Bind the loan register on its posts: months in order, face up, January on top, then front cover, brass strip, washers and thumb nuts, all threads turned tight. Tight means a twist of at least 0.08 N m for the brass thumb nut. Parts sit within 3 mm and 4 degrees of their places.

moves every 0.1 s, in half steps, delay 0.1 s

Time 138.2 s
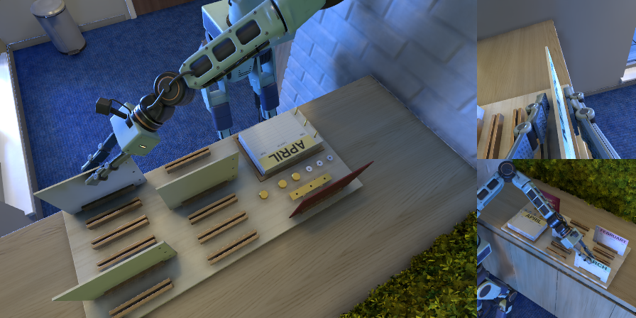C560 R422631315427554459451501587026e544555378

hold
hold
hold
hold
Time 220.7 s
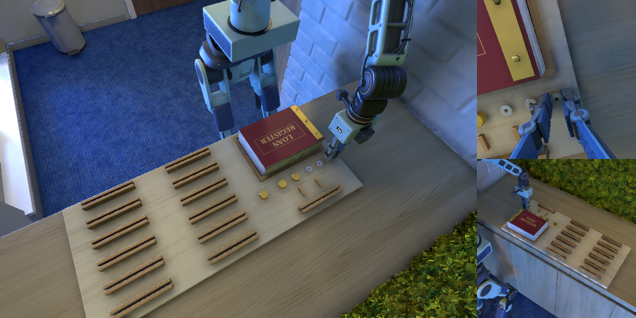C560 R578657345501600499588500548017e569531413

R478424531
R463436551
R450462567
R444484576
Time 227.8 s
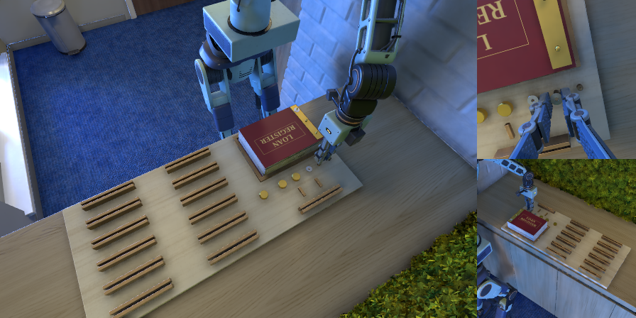C560 R569654341501600499588500548017e565528411

R479446568
R475472578
R475496578
R481508558
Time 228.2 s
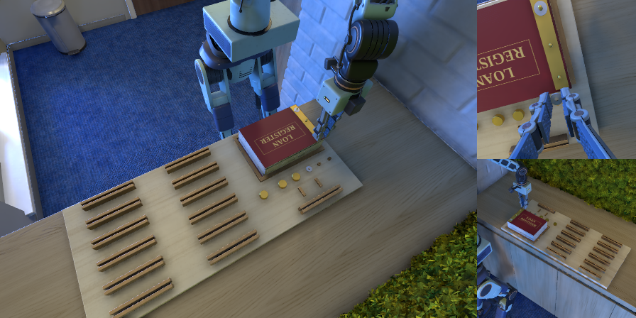C560 R566640352501600498588500548017e558516424

R489510535
R494508518
R498506510
hold
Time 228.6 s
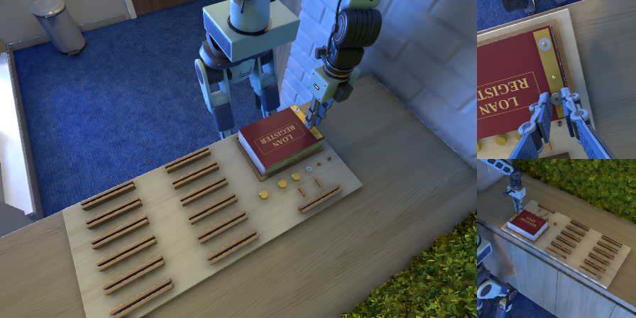C560 R562641363501600499588500548017e555513429

R499502503
hold
R500500500
hold
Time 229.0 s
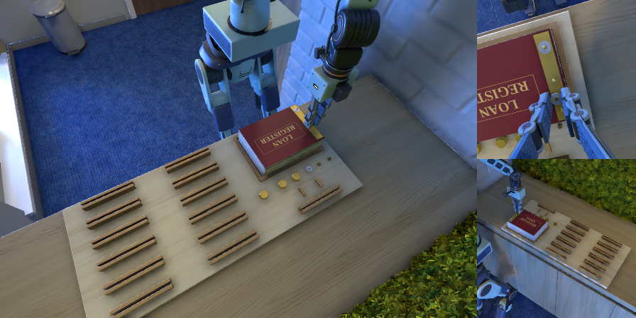C560 R561642364501600499588500548017e555513429

hold
R496500511
R490500522
R489502524
R492506521
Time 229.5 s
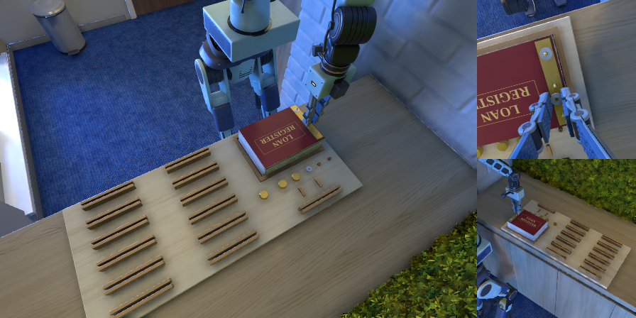C560 R560642366501600499588500548017e554512430

R495506513
R497504508
R499506503
R500506500
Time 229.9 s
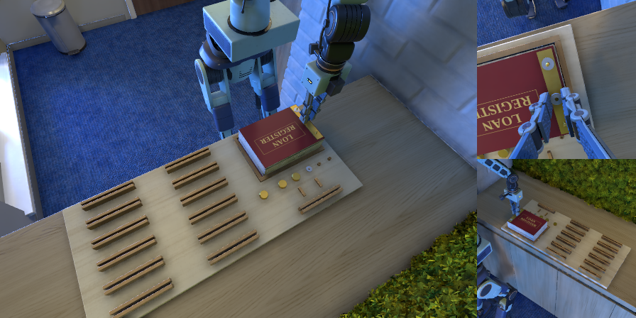C560 R559643369501600499588500548017e552511432

R500506500
R500506500
hold
hold
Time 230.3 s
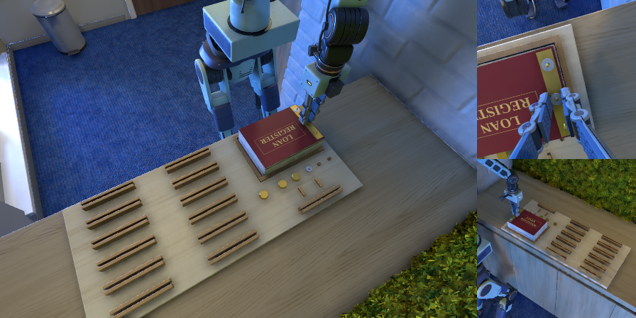C560 R559644369501600499588500548017e553512431

hold
R500502500
R502504499500500500510
R500504500500500500509
hold
R500500500
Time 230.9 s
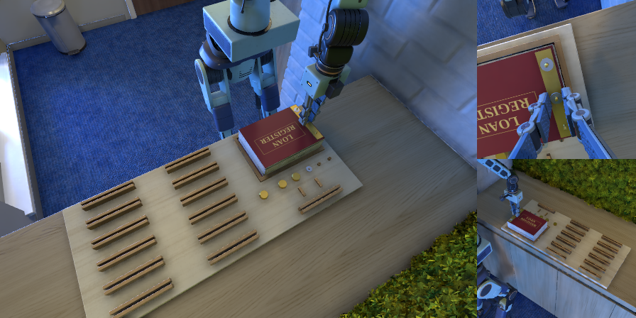C560 R559645369501600499588500548024e553512430

R501496497
R499482494
R499470483
R503476451
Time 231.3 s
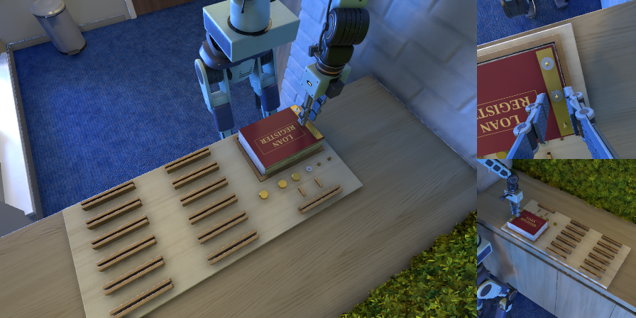C560 R559644369501600499588500548026e553512431

R503494416500500500503
R504508398
R503516394
R502538412
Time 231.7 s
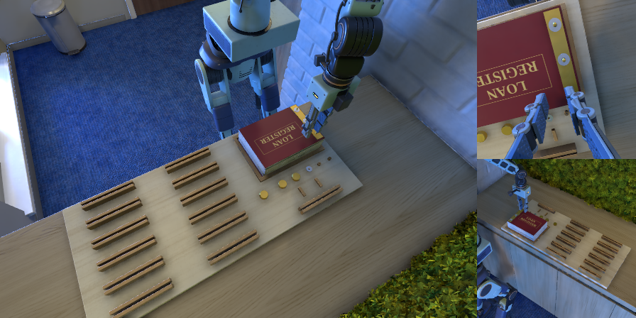C560 R560641352501600499588500548029e557517422

R503558431
R502556454
R501536476
R502520488
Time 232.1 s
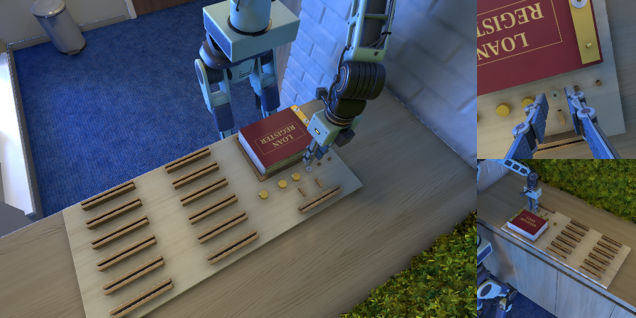C560 R561651337500600500588500548029e562529408

R501510493
hold
hold
hold
